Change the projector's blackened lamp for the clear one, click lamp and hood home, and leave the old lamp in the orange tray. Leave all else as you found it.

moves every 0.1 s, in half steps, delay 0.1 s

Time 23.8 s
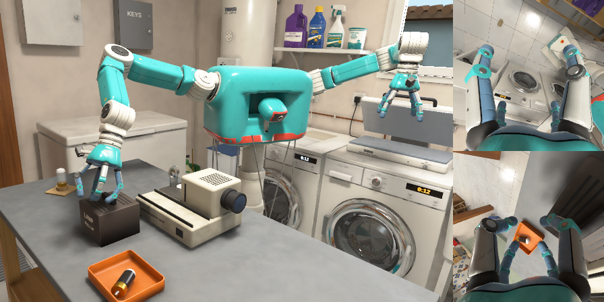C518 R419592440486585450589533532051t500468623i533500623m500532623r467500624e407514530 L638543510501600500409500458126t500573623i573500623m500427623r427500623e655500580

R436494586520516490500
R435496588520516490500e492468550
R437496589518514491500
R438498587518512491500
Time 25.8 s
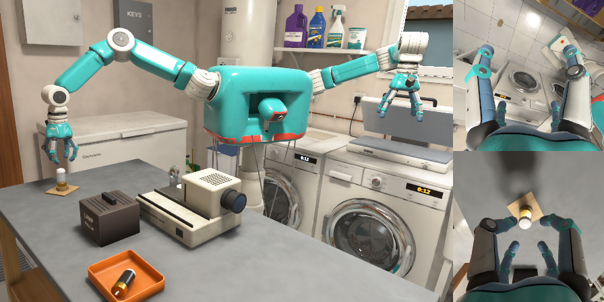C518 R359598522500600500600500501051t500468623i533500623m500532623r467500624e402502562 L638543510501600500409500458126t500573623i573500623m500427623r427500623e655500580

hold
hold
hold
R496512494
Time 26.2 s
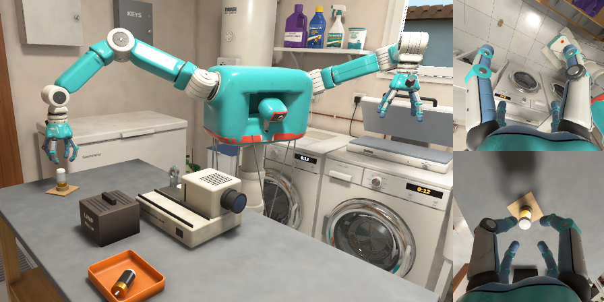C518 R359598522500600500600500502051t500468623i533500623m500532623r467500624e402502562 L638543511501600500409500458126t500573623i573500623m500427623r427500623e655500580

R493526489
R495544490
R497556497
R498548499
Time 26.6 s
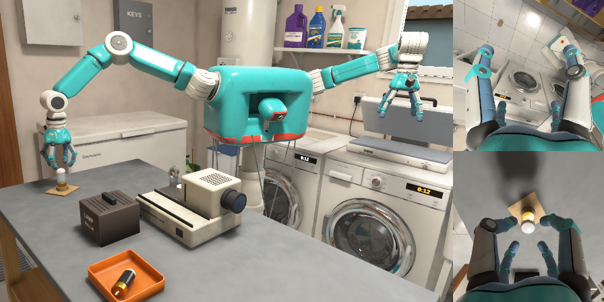C518 R358604520500600500600500502051t500468623i533500623m500532623r467500624e401505558 L638543510501600500409500458126t500573623i573500623m500427623r427500623e655500580

R499532502
R499516502
hold
hold
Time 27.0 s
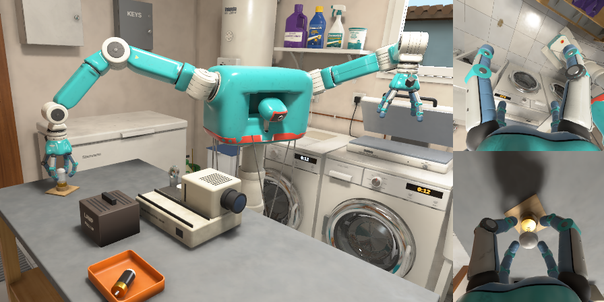C518 R358612520500600500600500502051t500468623i533500623m500532623r467500624e400509553 L638543510501600500409500458126t500573623i573500623m500427623r427500623e655500580

hold
Rt500509500i491500500m500492501r509500500
Rt500513500i487500500m500489501r513500500
Rt500513500i487500500m500488500r513500500
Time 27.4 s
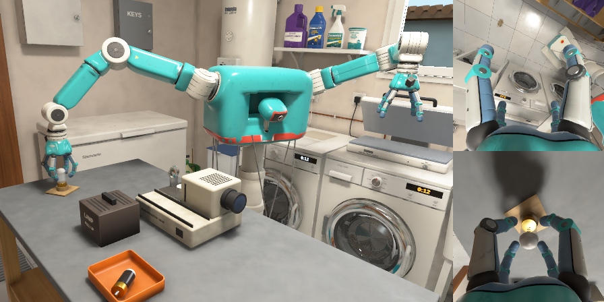C518 R358612520500600500600500502049t500469624i532500624m500532623r468500624e400509553 L638543511501600500409500458126t500573623i573500623m500427623r427500623e655500580

Rt500513499i486500499m500486499r514500499
Rt500505498i493500497m500492497r507500497
Rt500515492i477500488m500477488r522500488
Rt500526481i463500471m500463471r536500471
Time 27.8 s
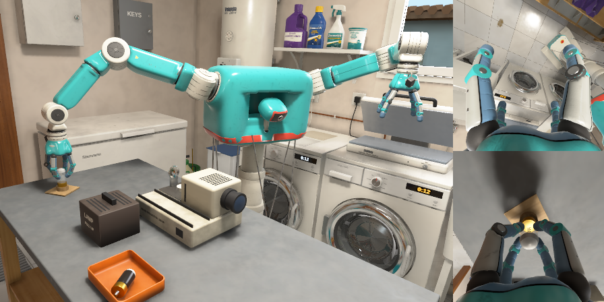C518 R358612520500600500600500502025t500482624i520500624m500521624r481500624e400509553 L638543511501600500409500458126t500573623i573500623m500427623r427500623e655500580

Rt500532475i458500461m500457461r542500461
hold
Ri459500463m500458463r541500464
R502488501t500530477
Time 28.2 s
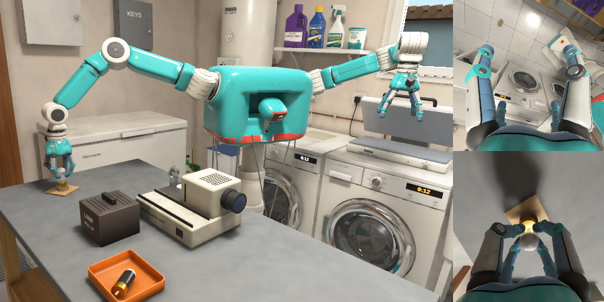C518 R358612520500600500600500502022t500484622i518500622m500519622r483500622e400509553 L638543511501600500409500458126t500573623i573500623m500427623r427500623e655500580

R502470501
R513452500
R535440495
R559440488
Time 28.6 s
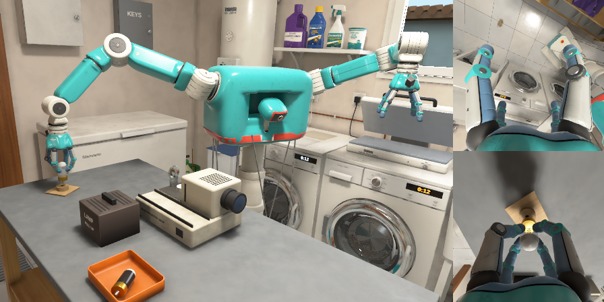C518 R362603520500600500600500502022t500484622i518500622m500519622r483500622e401504560 L638543511501600500409500458126t500573623i573500623m500427623r427500623e655500580

R580448482
R594456478
R598462477
R600466478
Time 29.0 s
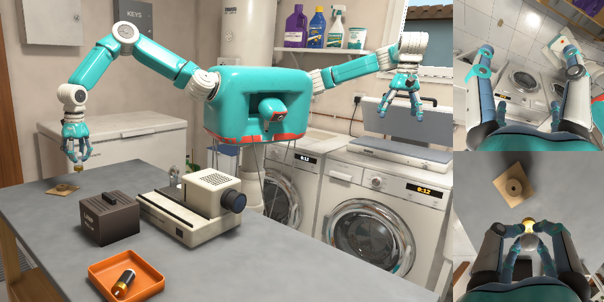C518 R381593515500600500600501502022t500484622i518500622m500519622r483500622e406494566 L638543510501600500409500458126t500573623i573500623m500427623r427500623e655500580

R600468478
R600468478
R600468478
R599468480
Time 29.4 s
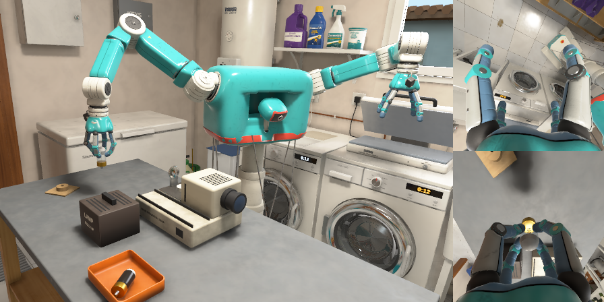C518 R403587510500600500600500502022t500484622i518500622m500519622r483500622e410488567 L638543510501600500409500458126t500573623i573500623m500427623r427500623e655500580

R600468478
R598466477
R598466477
R600468478
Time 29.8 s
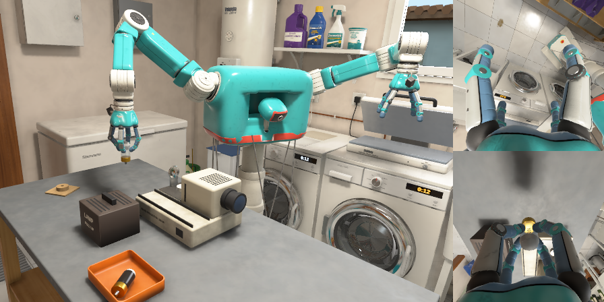C518 R425580506500600500600500502022t500484622i518500622m500519622r483500622e412486565 L638543510501600500409500458126t500573623i573500623m500427623r427500623e655500580

R602470479
R600472478
R600474478
R600482478
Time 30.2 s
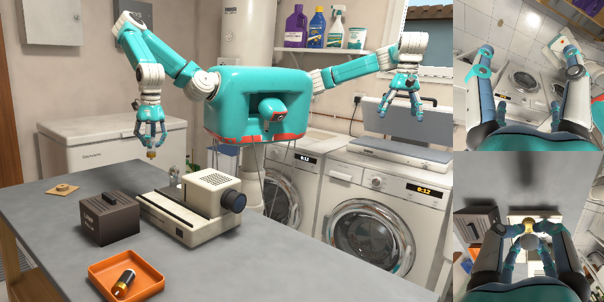C518 R447574501500600500600500502022t500484622i518500622m500519622r483500622e410489556 L638543511501600500409500458126t500573623i573500623m500427623r427500623e655500580

R600492478
R586508482
R564526485
R540544492
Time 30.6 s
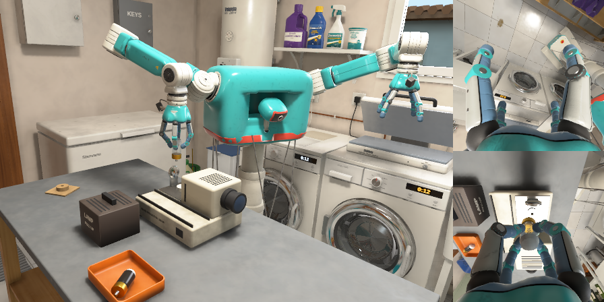C518 R465576497500600500600500502022t500484622i518500622m500519622r483500622e408503537 L638543510501600500409500458126t500573623i573500623m500427623r427500623e655500580

R520560498
R506560502
R499544502i459500463m500458462r540500465
R499524502
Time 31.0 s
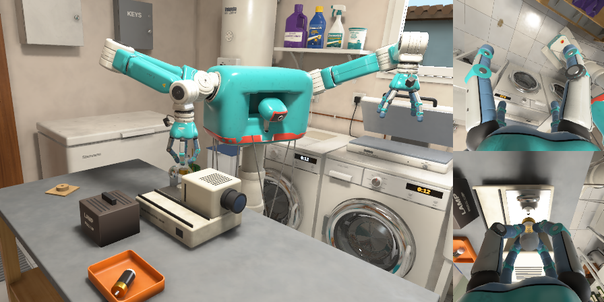C518 R468587496500600500600500502022t500484622i518500622m500519622r483500622e408510531 L638543510501600500409500458126t500573623i573500623m500427623r427500623e655500580

R499508502
hold
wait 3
R497500501
R494502504
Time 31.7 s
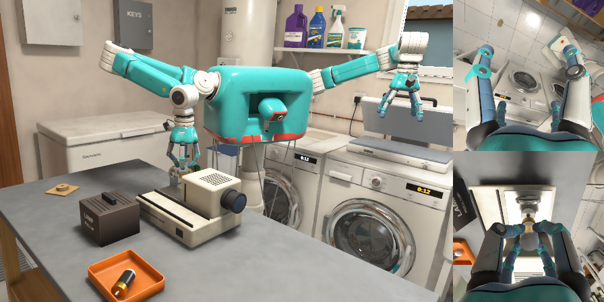C518 R468589496501600500600499502022t500484622i518500622m500519622r483500622e408512530 L638543510501600500409500458126t500573623i573500623m500427623r427500623e655500580

R494504506499500502500
R496506505
R499508502
R499510502
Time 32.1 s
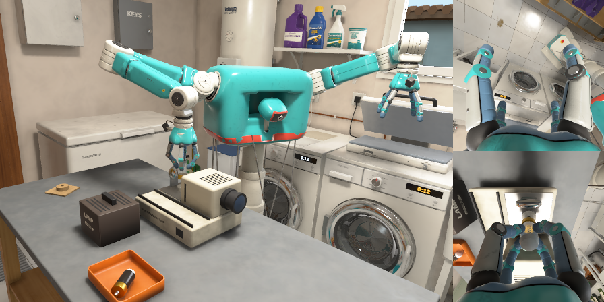C518 R467591497500600500600500502022t500484622i518500622m500519622r483500622e407513530 L638543510501600500409500458126t500573623i573500623m500427623r427500623e655500580

R499510502
R499508502
R499508502
R499510502
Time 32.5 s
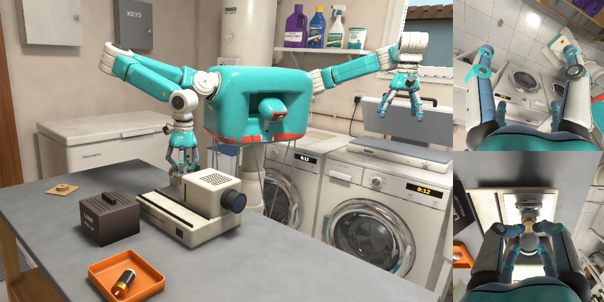C518 R467594497500600500600500502022t500484622i518500622m500519622r483500622e407514529 L638543510501600500409500458126t500573623i573500623m500427623r427500623e655500580

R499510502
R500508500
R500508500
R499508502
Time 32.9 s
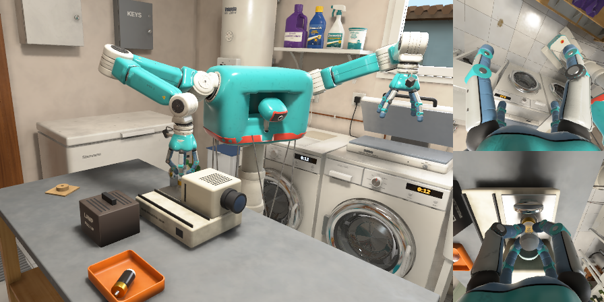C518 R467596497500600500600500502022t500484622i518500622m500519622r483500622e407516529 L638543510501600500409500458126t500573623i573500623m500427623r427500623e655500580

R499508502
R499510502
R499512502
R499516502
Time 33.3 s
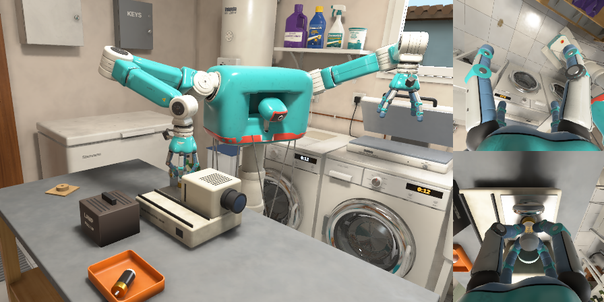C518 R467597497500600499600500502022t500484622i518500622m500519622r483500622e407517528 L638543511501600500409500458126t500573623i573500623m500427623r427500623e655500580

R497522501
R499524502m500459463r541500463
R500498500
hold
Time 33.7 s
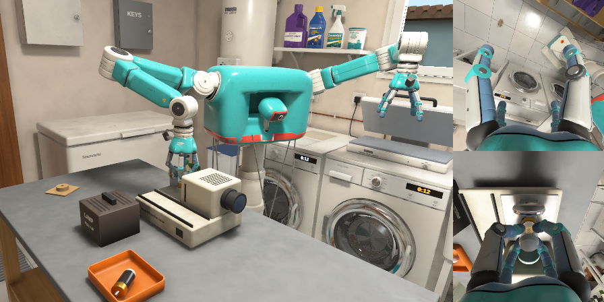C518 R467598497500600499600500502021t500484622i517500621m500518621r483500622e407517528 L638543511501600500409500458126t500573623i573500623m500427623r427500623e656500580

hold
R499500502498500499500
hold
hold
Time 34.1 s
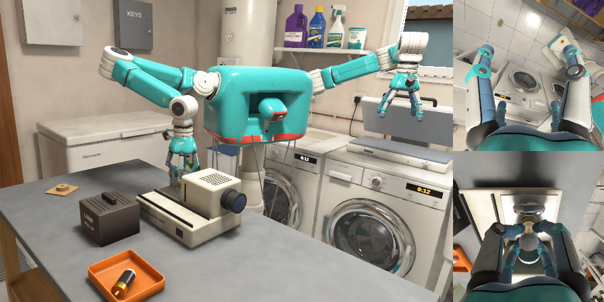C518 R467598497500600499600500502022t500484622i518500622m500518622r483500622e407516528 L638543511501600500409500458126t500573623i573500623m500427623r427500623e655500580

R499494502
R499490502
R499490502
R499490502500500500500
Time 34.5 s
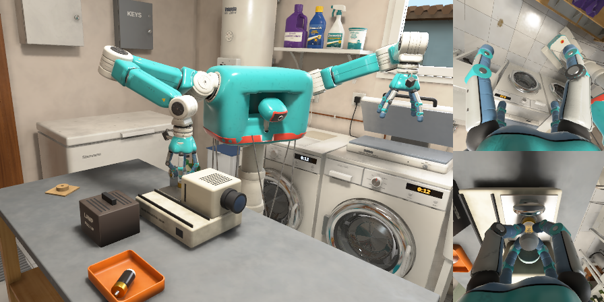C518 R467597497500600500600500502022t500484622i518500622m500519622r483500622e407516529 L638543510501600500409500458126t500573623i573500623m500427623r427500623e655500580

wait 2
R501488503t500517490i475500485m500475485r525500485
R501486503t500499500i499500500m500499500r501500500
R499484502t500499500i501500500m500501500r499500500
R499484502t500498500i502500500m500502500r498500500
R501488503t500497499i502500499m500502499r497500499
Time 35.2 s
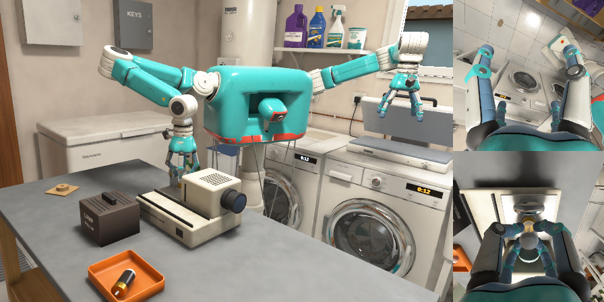C518 R467596497500600500600500502027t500481622i520500623m500521623r480500623e407515529 L638543510501600500409500458126t500573623i573500623m500427623r427500623e655500580

R499492502t500492500i508500500m500507500r492500500
R499492502t500490500i509500500m500508500r491500500
R499490502t500492501
R499476502
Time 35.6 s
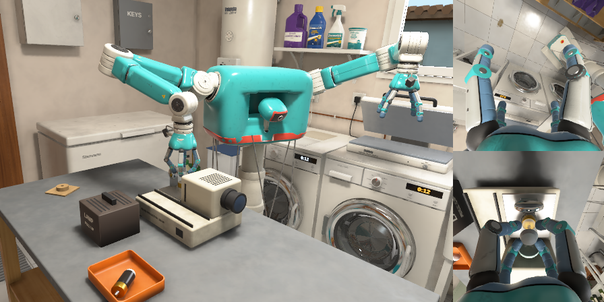C518 R467594497500600500600500502041t500473622i527500623m500527623r473500623e407514529 L638543510501600500409500458126t500573623i573500623m500427623r427500623e655500580

R496460501
R488450492
R475450479
R455466464
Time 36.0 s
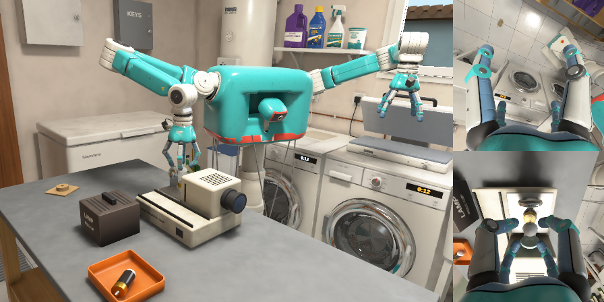C518 R465586495500600500600500502045t500470623i530500623m500529623r470500623e408507534 L638543511501600500409500458126t500573623i573500623m500427623r427500623e655500580

R438484450
R426496438
R419498431
R417500431500500500500
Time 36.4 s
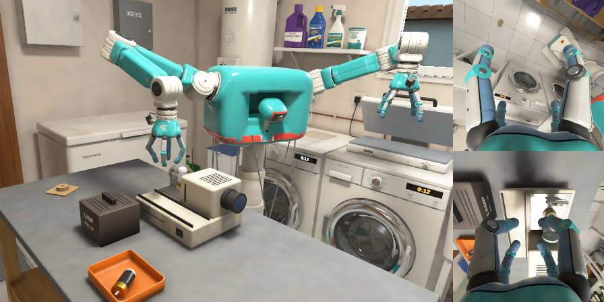C518 R452583483500600500600500502046t500470623i530500623m500529623r470500623e408505536 L638543510501600500409500458126t500573623i573500623m500427623r427500623e655500580

R419502431
R419502431
R419504431
R426510438
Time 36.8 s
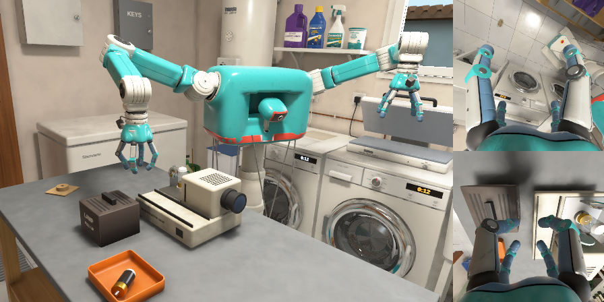C518 R434584468501600500600499502046t500470623i530500623m500529623r470500623e407511532 L638543510501600500409500458126t500573623i573500623m500427623r427500623e656500580

R435516447
R457518465499500502500
R478520482
R491512495
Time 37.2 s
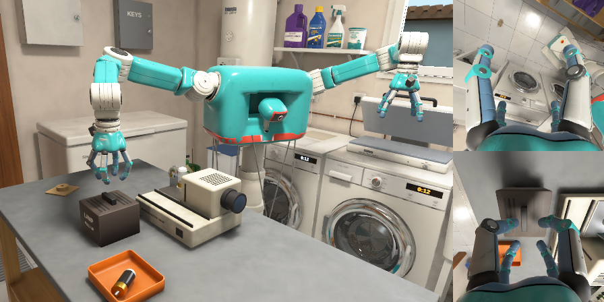C518 R422588458500600501600500502046t500470623i530500623m500529623r470500623e408519527 L638543510501600500409500458126t500573623i573500623m500427623r427500623e656500580

hold
hold
hold
R498512499500502500500
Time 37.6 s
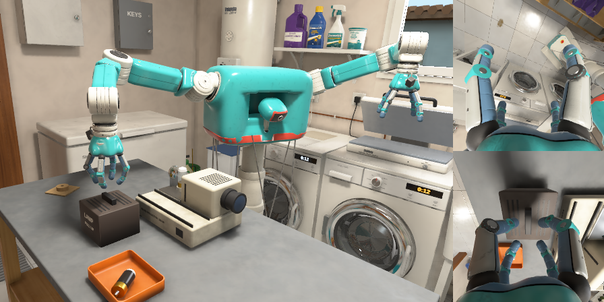C518 R422589457500600500600500502046t500470623i530500623m500529623r470500623e408519527 L638543510501600500409500458126t500573623i573500623m500427623r427500623e656500580

R499528497
R498542499
R500548500
R499540502
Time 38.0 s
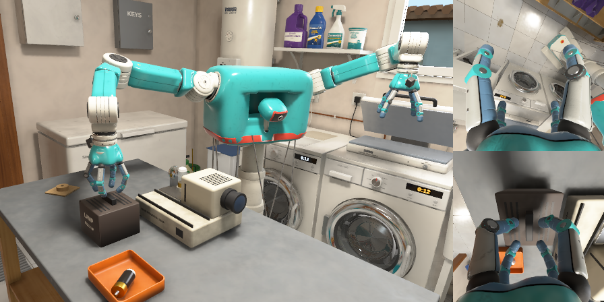C518 R421597457500600500600500501046t500470623i530500623m500529623r470500623e408522526 L638543510501600500409500458126t500573623i573500623m500427623r427500623e655500580

R499526502
R497510501
hold
hold
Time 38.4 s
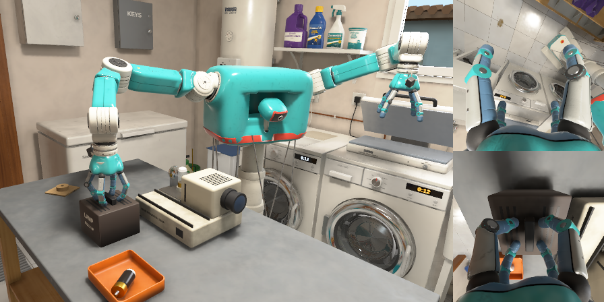C518 R421602457500600500600500501046t500470623i530500623m500529623r470500623e408525525 L638543510501600500409500458126t500573623i573500623m500427623r427500623e655500580

Rt500503500i497500500m500497500r503500500
Rt500511500i489500500m500489500r511500500
Rt500511500
Rt500511500i488500500m500489500r512500500
Rt500504500i495500500m500496500r505500500
Rt500508496i487500494m500488494r512500494
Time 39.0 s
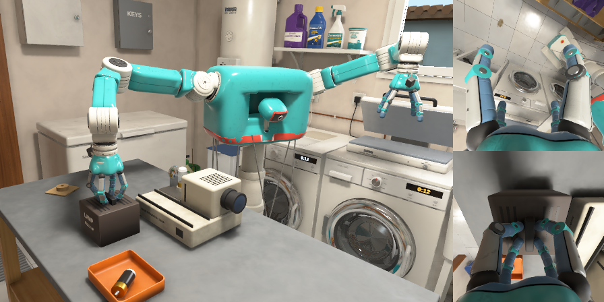C518 R421602457500600500600500501024t500482623i519500623m500519623r481500623e408525525 L638543510501600500409500458126t500573623i573500623m500427623r427500623e655500580

Rt500517489i474500483m500474483r525500483
Rt500521485i469500476m500469477r530500477
Rt500519487i471500479m500472480r528500480
Rt500518488
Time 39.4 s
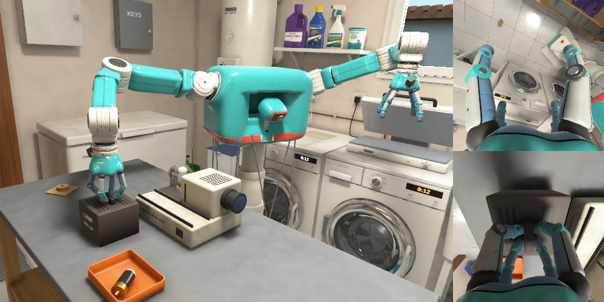C518 R421602457500600500600500501017t500486621i516500621m500516621r485500621e408525525 L638543510501600500409500458126t500573623i573500623m500427623r427500623e655500580

R499494502
R500478500
R500456500
R501428503
